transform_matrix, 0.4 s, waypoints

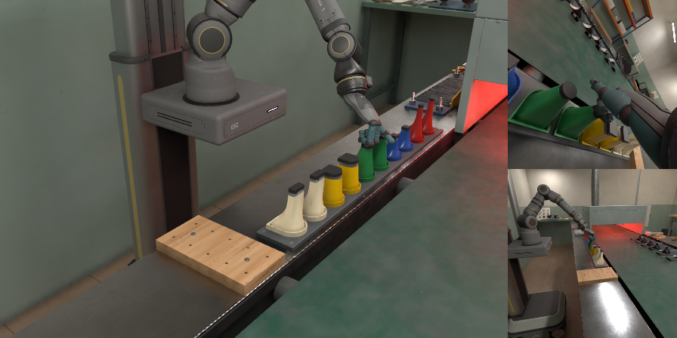R 510 -28 829, -7 -19 -98, 92 -39 1, 0, tips 53 81 67, 19 42 60, 4 42 62. Base. Camera 966 -959 1277, -56 70 -44, 78 62 0
matrix: 0.386 0.920 -0.070 0.510 0.901 -0.392 -0.187 -0.028 -0.199 0.009 -0.980 0.829; gripper: 0.000; thumb: 0.053 0.081 0.067; index: 0.019 0.042 0.060; middle: 0.004 0.042 0.062
base: 0.000 0.000 0.000

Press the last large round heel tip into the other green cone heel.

matrix: 0.381 0.920 -0.093 0.508 0.901 -0.392 -0.187 -0.027 -0.209 -0.012 -0.978 0.846; thumb: 0.054 0.081 0.067; index: 0.020 0.042 0.062; middle: 0.004 0.042 0.065
